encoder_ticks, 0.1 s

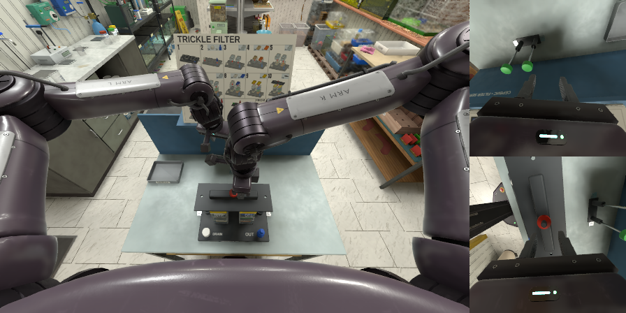R joints 113 17 -110 118 -69 12 105, 365 -21 249, 2 0 -100, 100 -9 2, 42. L joints 102 27 -101 97 -70 -8 144, 561 56 277, 36 -10 -93, 28 96 0, 48. Torso joints 871. Base. Head 0 52. Camera 132 1 725, 61 0 -79, 0 -100 0
3332,2241,800,3395,1268,2183,3244,42,3204,2359,903,3153,1247,1954,3682,48,871,0,0,2048,2048,2641

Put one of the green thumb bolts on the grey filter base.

3339,2291,795,3411,1263,2161,3303,48,3203,2352,903,3147,1247,1954,3683,48,870,0,0,2048,2047,2641
